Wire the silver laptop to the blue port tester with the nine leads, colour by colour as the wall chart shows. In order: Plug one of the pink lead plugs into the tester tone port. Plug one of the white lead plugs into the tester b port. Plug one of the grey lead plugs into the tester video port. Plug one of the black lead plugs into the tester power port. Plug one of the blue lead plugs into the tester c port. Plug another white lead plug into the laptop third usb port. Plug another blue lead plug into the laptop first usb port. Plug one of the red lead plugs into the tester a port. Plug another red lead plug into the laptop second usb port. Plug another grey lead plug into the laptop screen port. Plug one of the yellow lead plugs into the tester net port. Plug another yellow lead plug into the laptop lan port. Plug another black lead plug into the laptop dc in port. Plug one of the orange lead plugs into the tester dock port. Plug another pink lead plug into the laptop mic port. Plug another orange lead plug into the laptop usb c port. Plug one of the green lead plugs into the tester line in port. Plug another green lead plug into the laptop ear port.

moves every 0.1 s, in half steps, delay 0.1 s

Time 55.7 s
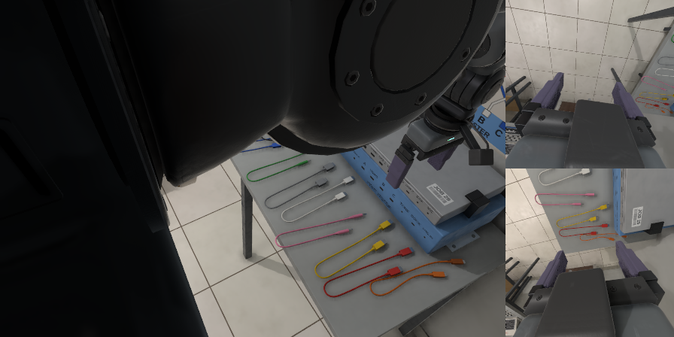C550 R584629359500600500590500544094e582489331 L436627348500600500590500544094e407593265

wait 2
Le488498508
Le480496513
Le481494515
Le483494515
Le484494517
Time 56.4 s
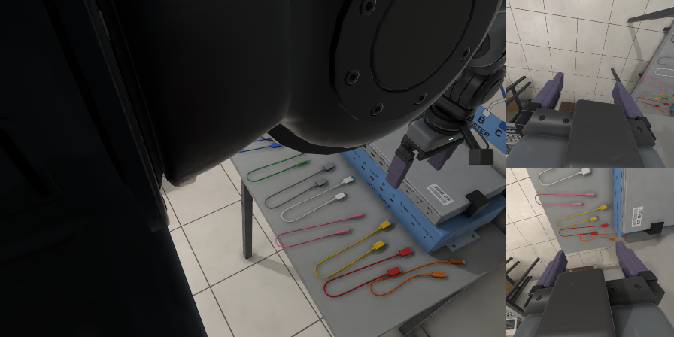C550 R584629359500600500590500544094e582489331 L436627348500600500590500544094e404593267

hold
hold
hold
B503500498
B514500489
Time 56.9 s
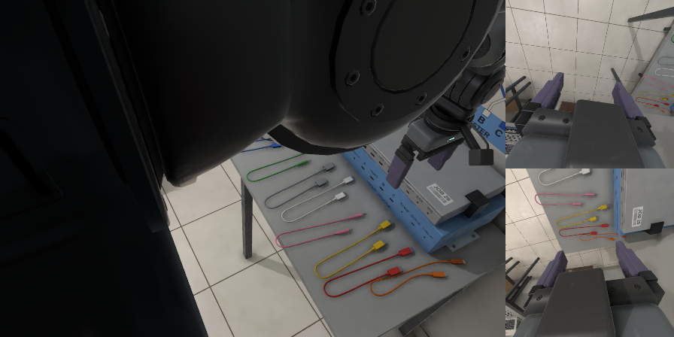C550 R584629359500600500590500544094e582489331 L436627348500600500590500544094e402592269

B529501477
B541501468
B545500465
B540500469
B527501479
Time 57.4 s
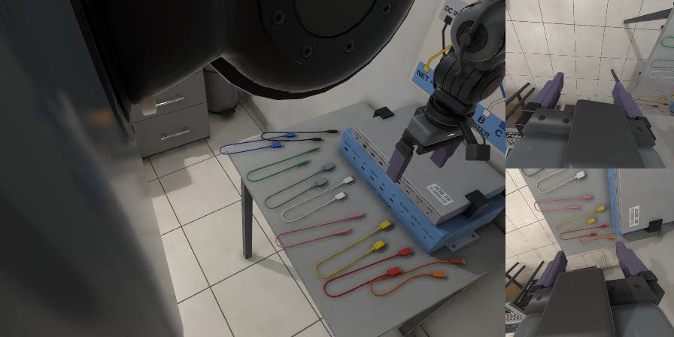C550 R585629363500600500594500535094e581489335 L437627365500600500593500536094e396592289

B512501490
B511502490
B524504480
B538505468
B544506464
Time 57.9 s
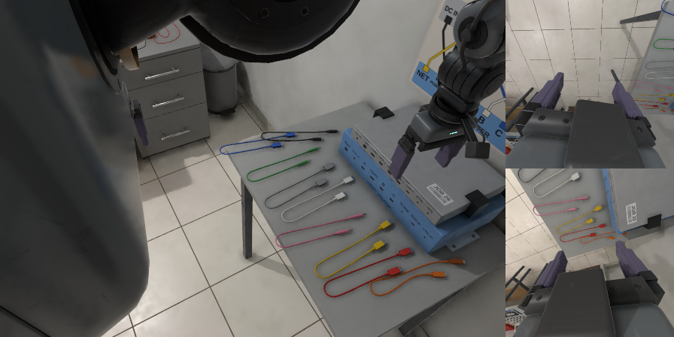C550 R587629364500600500596500529094e580489337 L439627376500600499596500529094e393592304

B540506467
B527504477
B512502489
B511503491
B523507481
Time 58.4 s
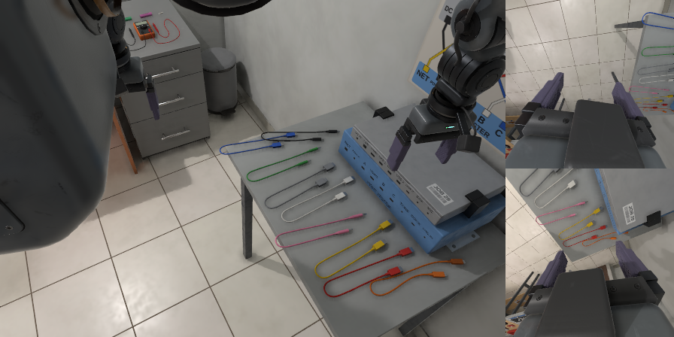C550 R588629367500600500598500519094e578489340 L442627394500600500598500519094e389592326

B537510470
B543512466
B539511468
B529508476
B514504489
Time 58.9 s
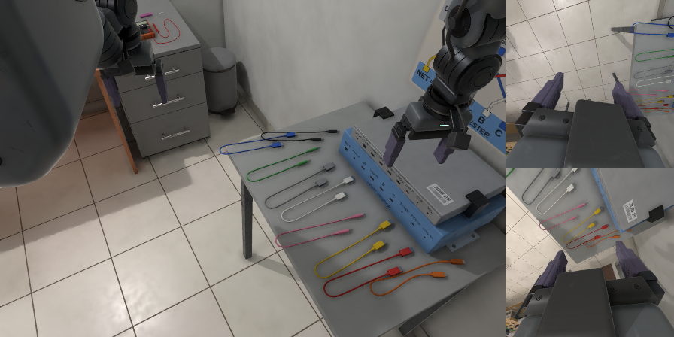C550 R586629368500600500600500509094e574489343 L444627410500600500600500509094e384592349

B509504492
B519508483
B533514471
B541517465
B539517466
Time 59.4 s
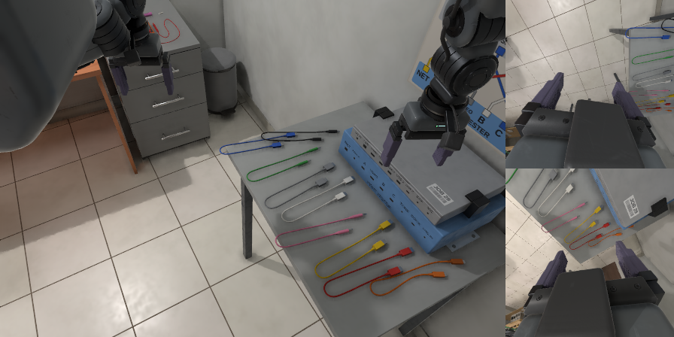C550 R584629368500600500600500502094e571489344 L445627420500600500600500502094e381592363

B530513474
B516507486
B509504492
B515509486
B528517474
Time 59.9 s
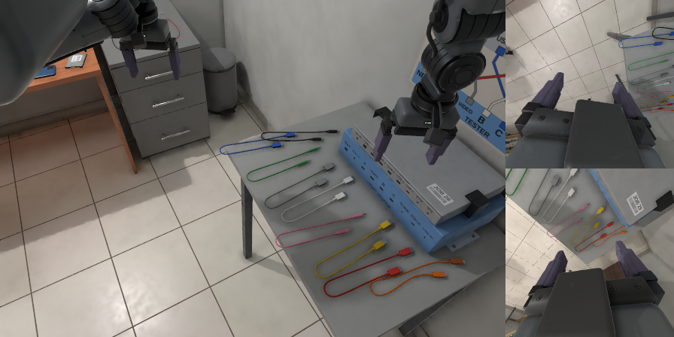C550 R582629369500600500600500493094e566489346 L447627433500600500600500493094e379592381

B538522467
B538522467
B531517473
B518510484
hold
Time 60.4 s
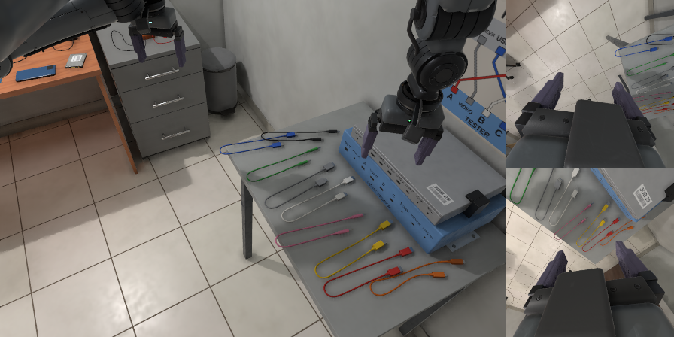C550 R575629371500600501598500482094e557489349 L449627449500600500598500482094e375592405

hold
hold
hold
hold
hold
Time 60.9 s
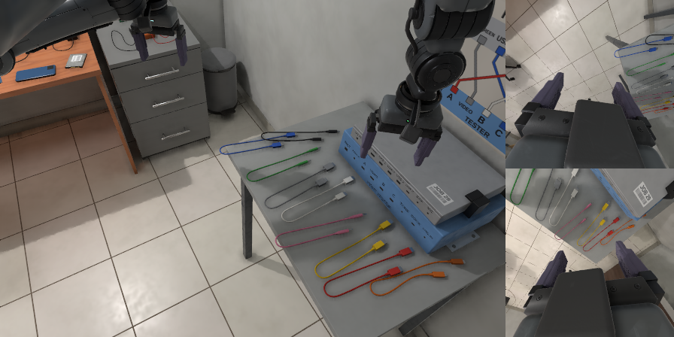C550 R575629370500600500598500481094e557489349 L449627449500600500598500482094e375592406

L487510493
L471520483
L453532475
L441542468
L433548462
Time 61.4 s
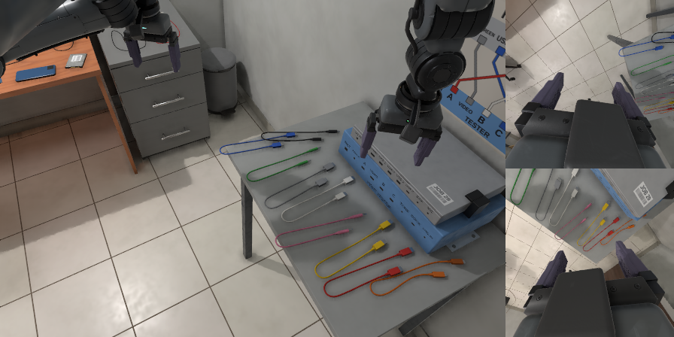C550 R575629370500600500598500481094e557489349 L443631446500600500598500482094e369594403

L430550460
L430550460
L431550462
L431550462
L430550460
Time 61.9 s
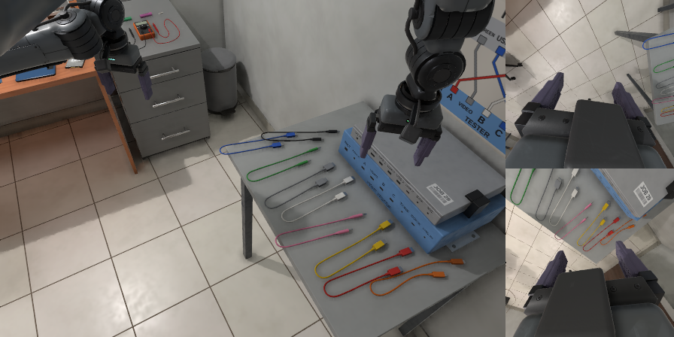C550 R575629370500600500598500481094e556489349 L424645435500600500598500482094e350598389

L428550461
L431550462
L433548462
L437546465
L447538471
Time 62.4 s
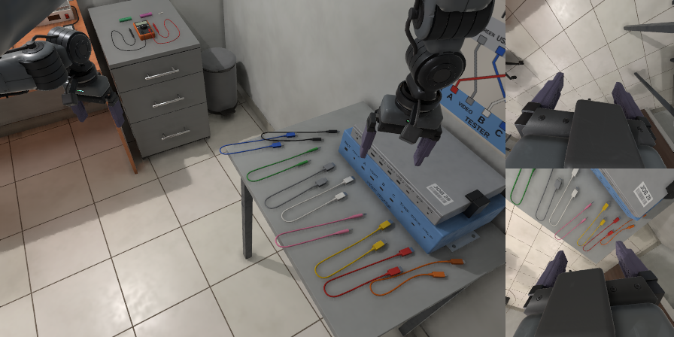C550 R575629370500600500598500481094e557489349 L405659424500600500598500482094e337596369

L459530476
L472520485
L482512491
hold
L499500498
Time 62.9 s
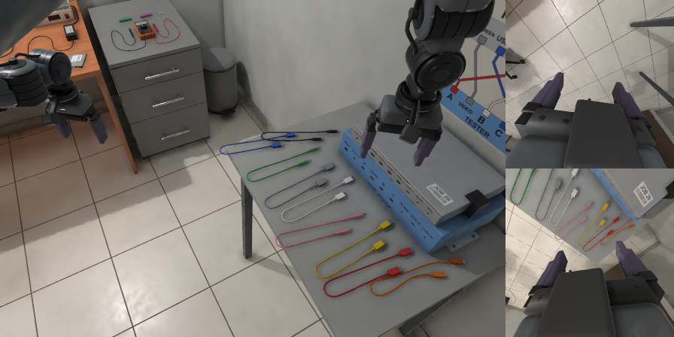C550 R575629370500600500598500481094e557489349 L394666418500600500598500482094e336593355

hold
hold
hold
R499502503500498500500
R496506509502494499500
R490510516503490496500
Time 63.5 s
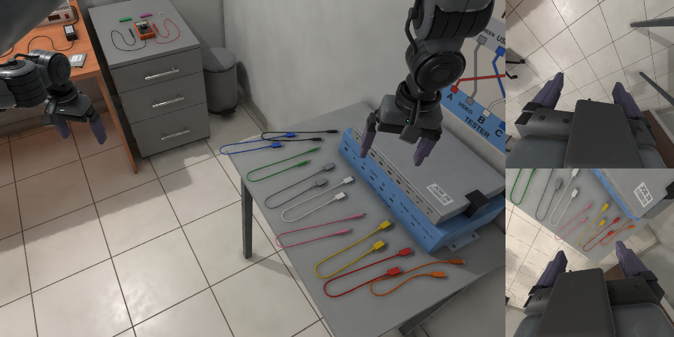C550 R575629370500600500598500482094e557489349 L394666418500600500598500482094e335593355

R486516525503486496500
R482522534504480495500
R476524541505474493500
R472526550507470492500
R468526559508464489500
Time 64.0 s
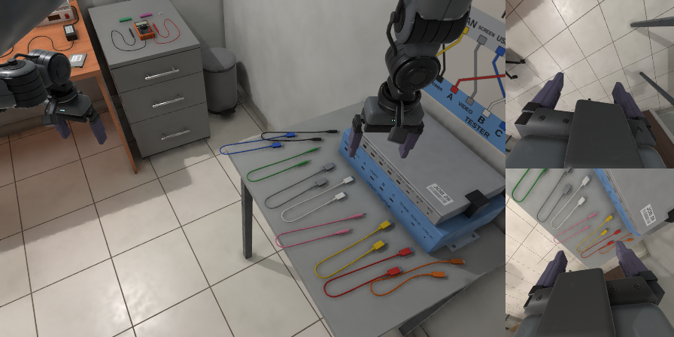C550 R570634378504600504600496499094e558494349 L394666418500600500598500482094e335593355

R462524567509460486500
R459522573508458485500
R455518579509456482500
R455510584510454479500
R455500586510454475500
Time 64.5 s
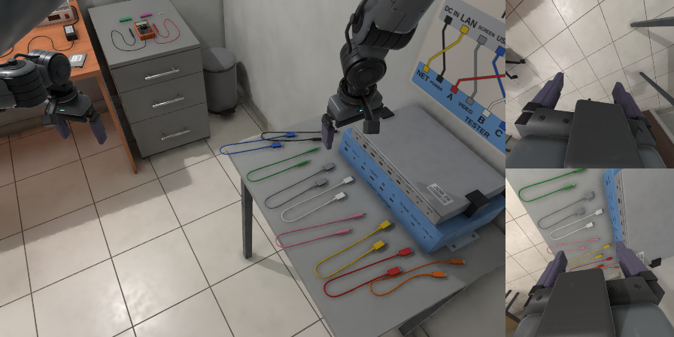C550 R560641397513598516592482536094e560508347 L394666418500600500598500482094e335593355

R455488588509454470500
R460478588508454467500
R468466586506456463500e489574488
R476452580503460458500e485578483
R483442572501466454500e480580483
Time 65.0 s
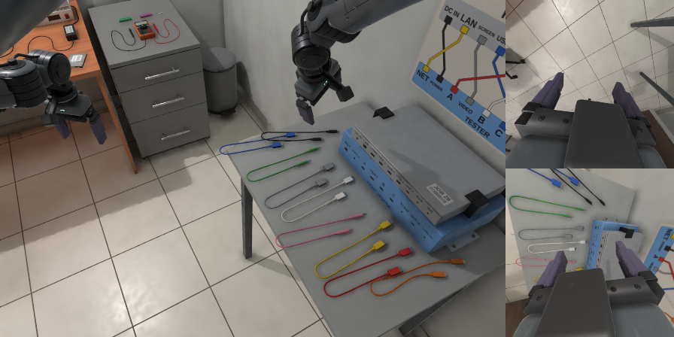C550 R548636422530589533558455568094e559527345 L394666418500600500598500482094e335593355

R493428569501472454500e473582482
R504418556499484455500e467586479
R513414538499498460500e459588476 L500500500
R519418519500512469500e451586476
R526432498502528483500e446580474
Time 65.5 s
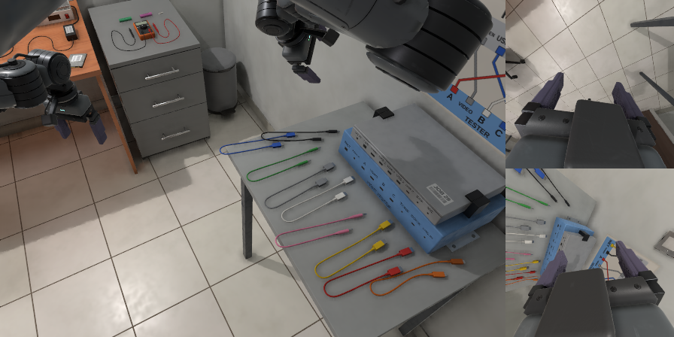C550 R547615438557571541521439577094e550551339 L394666418500600500598500482094e335593355

R527450479507542496500e444572479
R525468465512550510500e441566481
R518484457518554522500e435562479
R512500449525558530500e431556479
R505510448530560532500e428552483
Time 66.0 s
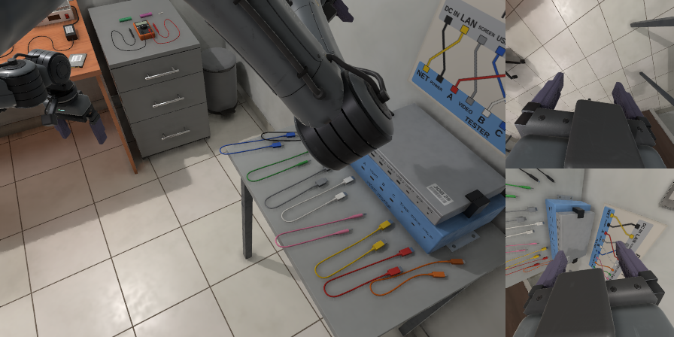C550 R554603431568571520550436559094e532573332 L394666418500600500598500482094e336593355

R499514451534562534500e427546486
R498518452535562534500e426540487
R499522454536560531500e426534487
R498522452537560528500e427530488
R497522450533558526500e427524490
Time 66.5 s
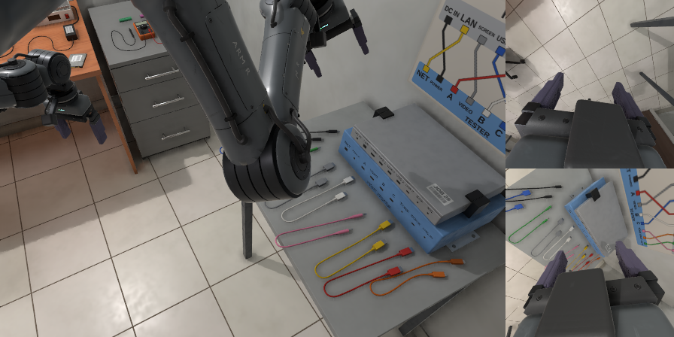C550 R554607417549586511587451498094e509586327 L394666418500600500598500482094e336593355

R494524449530556523500e431518493
R494524449526556520500e436514493
R491524448523552518500e441512494
R490524451519546515500e445508494
R488522455516542514500e451504496
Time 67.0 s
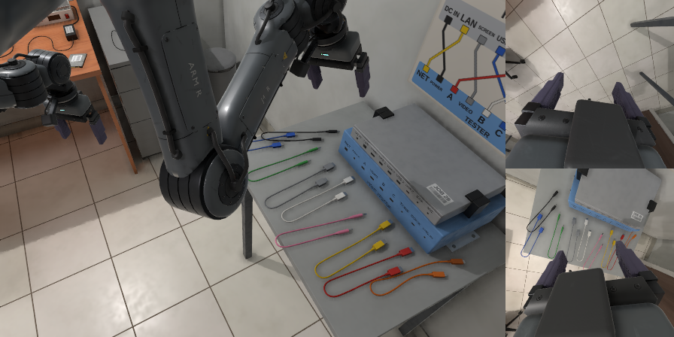C550 R553614403535593514578479441094e489592326 L394666418500600500598500482094e336593355

R487520457514538513500e456502498
R487518462510534511500e462502497
R487516466509528509500e471500497
R490514472508522507500
R492510480505516504500
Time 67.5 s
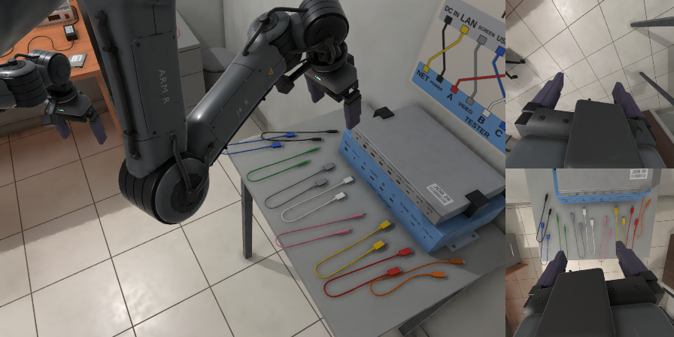C550 R549619391529595515553497416094e476593326 L394666418500600500598500482094e335593355

R494506488502510504500
hold
hold
hold
hold
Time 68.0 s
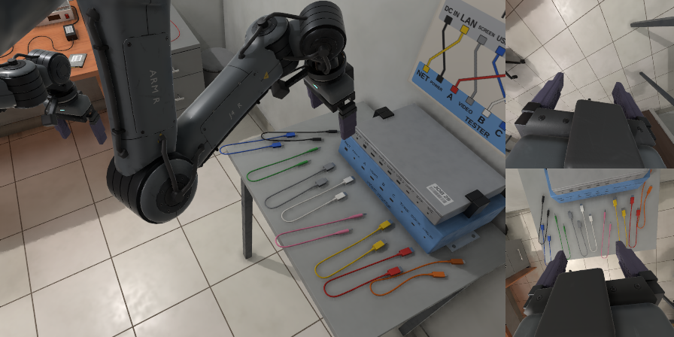C550 R548621388528595515546500411094e473593326 L394666418500600500598500482094e336593355

R500504500 L500502500
R500512500e503512496 L500512500e502512499
R500526500e506526495 L500526500e503528501
R502538499e502538499 L500538500e502538499
R502548499e490542507 L500548500e507540496
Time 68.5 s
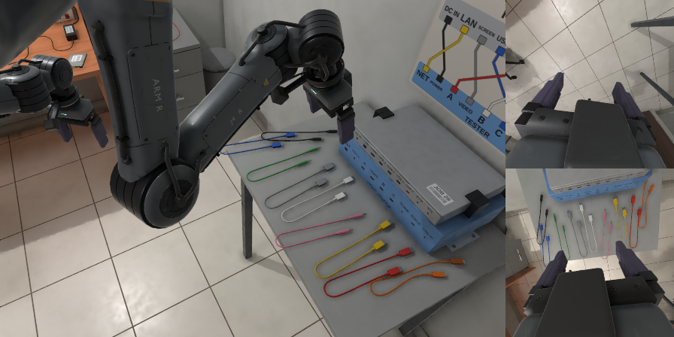C550 R548625388528595515546500411094e473596326 L394671418500600500598500482094e336596355

R500548500e490542507 L498548501e506540495
R500544500e495540503 L500544500e503540496
R500542500e497540499 L500542500e500540500
R500540500e501540497 L500538500e498540501
R500538500e503538496 L500536500e496540502
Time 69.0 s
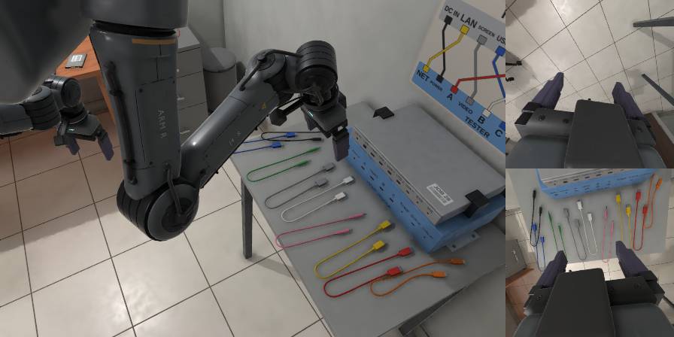C550 R548638388528595515546500411094e471608328 L394684418500600500598500482094e337607354

R500538500e501538497 L500538500e498540501
R500538500e499538498 L500540500e500540500
R500538500e499538498 L500540500e500540500
R500538500e501538497 L500538500e498540501
R500532500e507536492 L500532500e494540505
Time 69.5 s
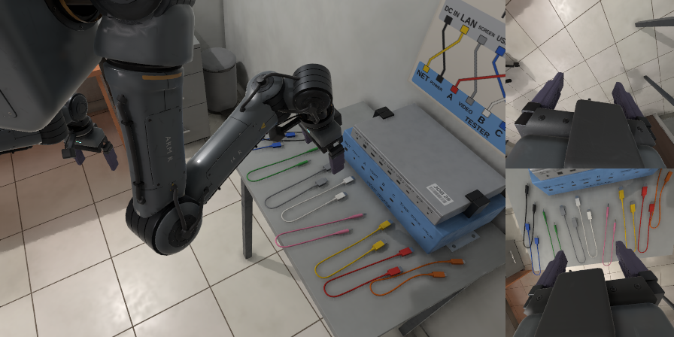C550 R548649388528595515546500411094e472619328 L394695418500600500598500482094e337618354

R500520500e513528486 L500518500e490532507
Re507512492 Le494514505
R500500500
hold
hold
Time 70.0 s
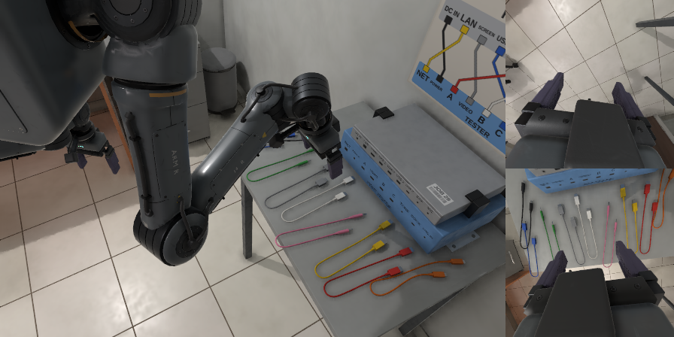C550 R548652388528595515546500411094e474625326 L394698418500600500598500482094e336625355

hold
R513516495500504500460
R526532489500508500460
R539548484500514500460
R553562480500516500500
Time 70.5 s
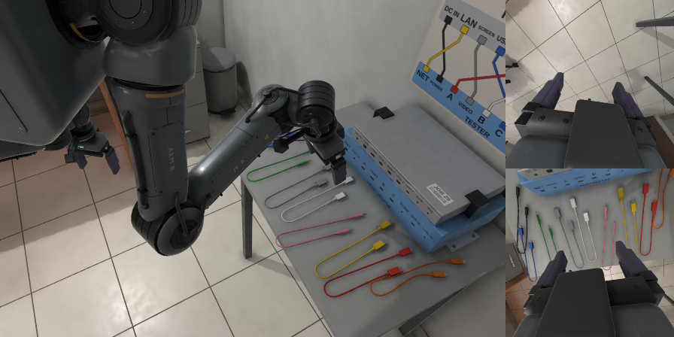C550 R552657386528595514542500409094e471626331 L394698418500600500598500482094e336625355

R558570477499518498500
R556570478497518499460
R545562479497516499460
R537548481497512499464 L502502499
R525532487497508499500
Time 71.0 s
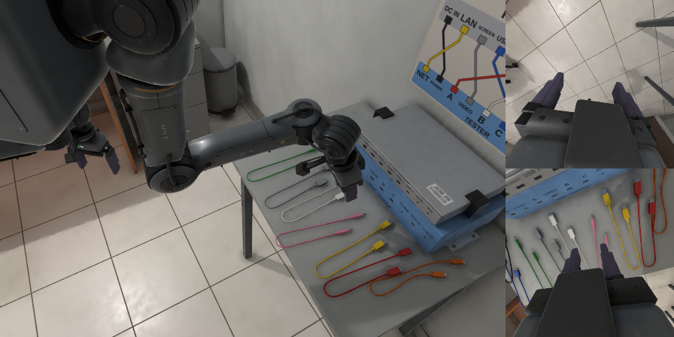C550 R566675381529595509528501404033e466630365 L394698418500600500598500482094e336625355

R516518492499506498500
R509508495
hold
hold
R500502500
hold
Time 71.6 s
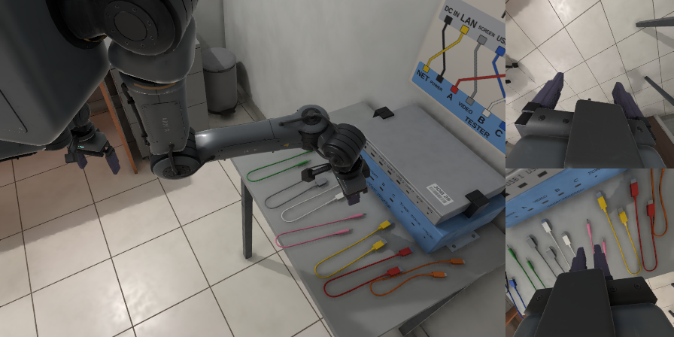C550 R569679379530595508525500403018e467629372 L394698418500600500598500482094e336625355

R500500500
hold
hold
R513514503
R525530505
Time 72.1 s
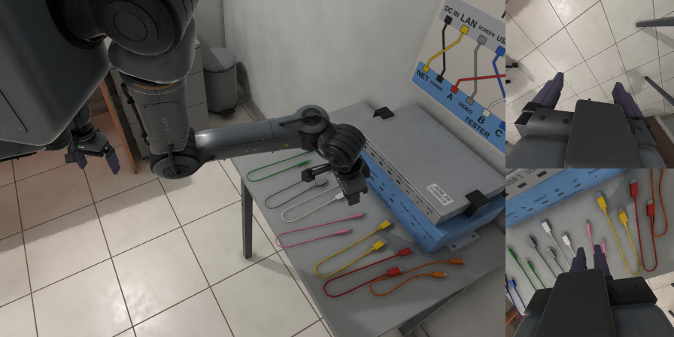C550 R569679379530595507525500403018e467629372 L394698418500600500598500482094e336625355

R538544508501498497500
R542556508
R530566507
R517566502
R505556502
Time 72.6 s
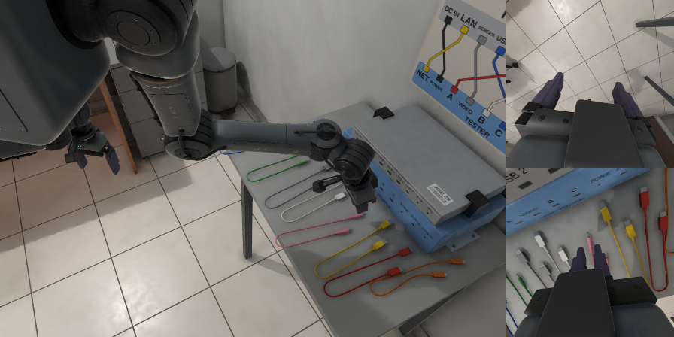C550 R578693381530595508526500403018e474626384 L394698418500600500598500482094e336625355

R501544502
R500530500
R500518500
R499510498
R500504500
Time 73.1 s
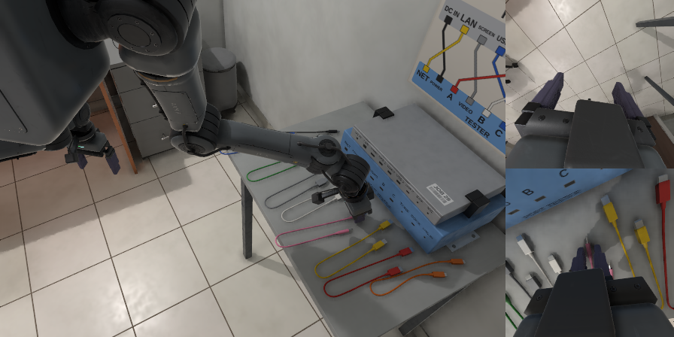C550 R578704381531595508526500403018e477625386 L394698418500600500598500482094e336625355

hold
hold
hold
R500500500500500500482
hold
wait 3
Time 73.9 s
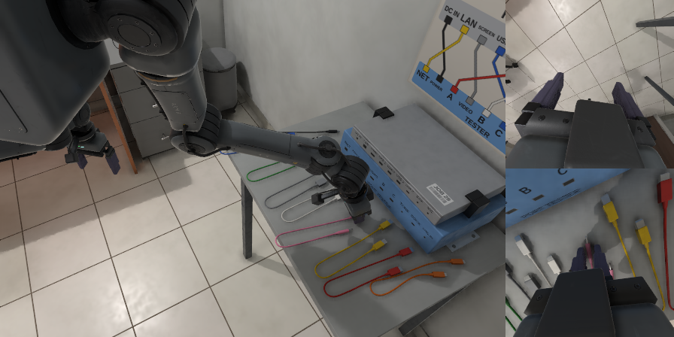C550 R578704381531595508526500403016e477625386 L394698418500600500598500482094e336625355

hold
hold
hold
R500490500
R500474500
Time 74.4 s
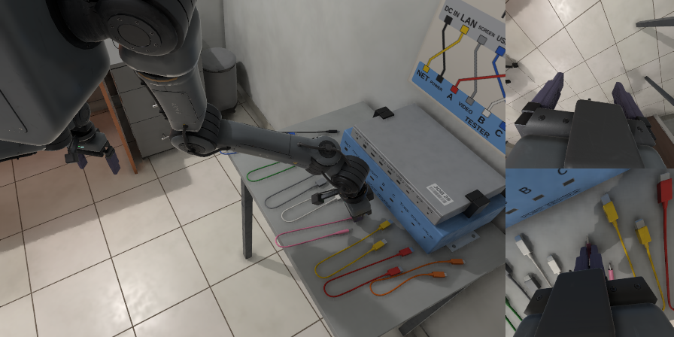C550 R578704381531595508526500403007e477625386 L394698418500600500598500482094e336625355

R500456500
R500440500
R505442497500498500500
R514456493500496500500
R530472484500490500500
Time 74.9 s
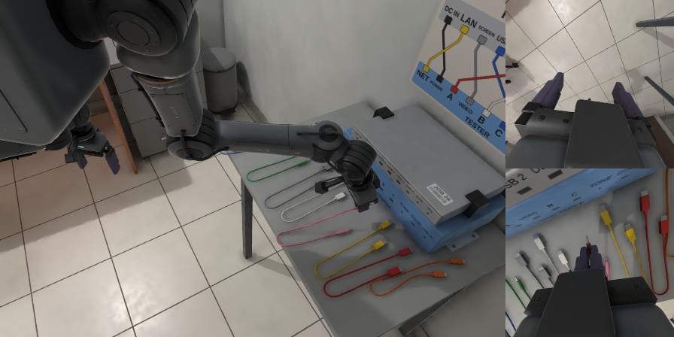C550 R579691381531595508527500404007e475626383 L394698418500600500598500482094e336625355

R549488477500484500500
R558498472500480500500
R557502475500480500500
R544512482500486500500
R528526490500494500500e536492508
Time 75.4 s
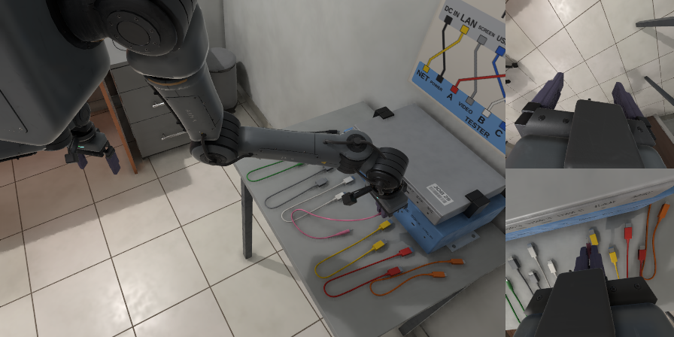C550 R593689375529595513542500409007e488626380 L394698418500600500598500482094e336625355

R514530497500498500500
R506522503
R503512501
R502506499
hold
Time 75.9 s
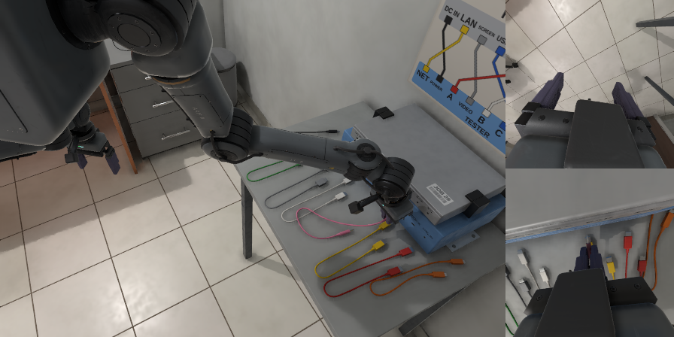C550 R596695374529595513543500410007e494625381 L394698418500600500598500482094e336625355

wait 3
R504500503
R508502507
R511500508
R512498505
R514498506
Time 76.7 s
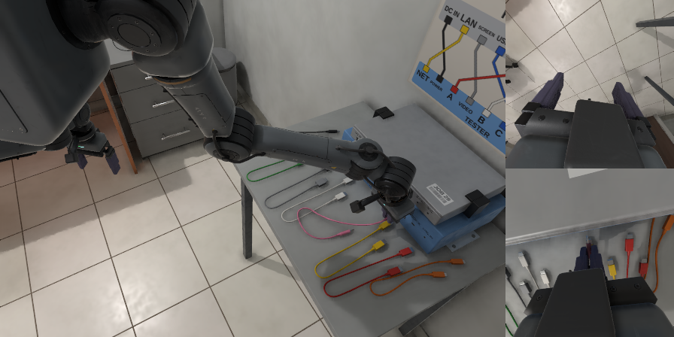C550 R598695376529595513543500410007e495625381 L394698418500600500598500482094e336625355

R518496509501498497500
R522494511
R526492511502500495500
R529490512
R528490510
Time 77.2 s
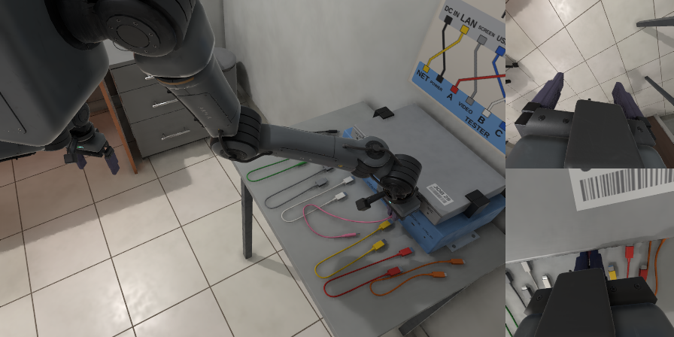C550 R601695377529595514544500410007e499624381 L393698417500600500598500482094e336625355

hold
hold
R507494501500500496500
R496500497499500498500
R493500495500500500500
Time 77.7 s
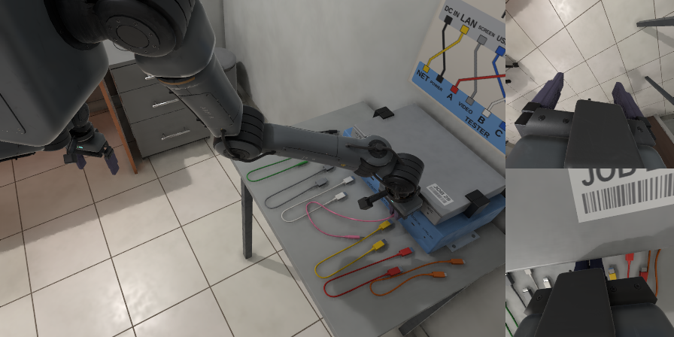C550 R602695378529595514544500410007e500623381 L394698418500600500598500482094e336625355

R491502496501500502500
hold
R491502496
hold
hold
R491502496499500503510
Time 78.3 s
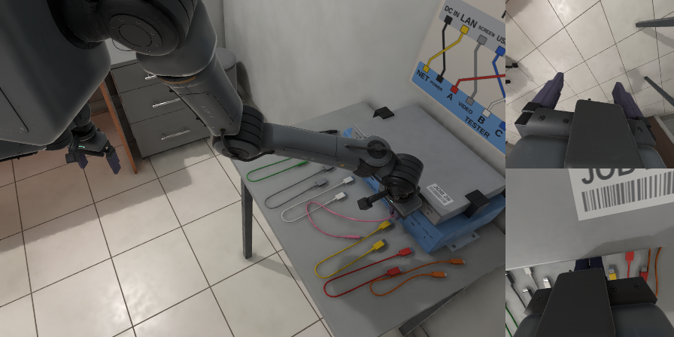C550 R602695378529595514544500410007e499624381 L394698418500600500598500482094e336625355

R491502496499500503509
hold
hold
hold
hold
R500490500
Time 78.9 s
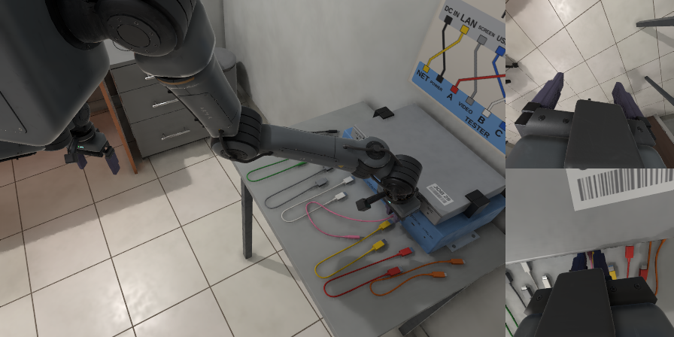C550 R601695377528595514544500410016e499624380 L394698418500600500598500482094e336625355

R496474497
R486464503
R474464516
R461472534500498500500
R446480553500496500500
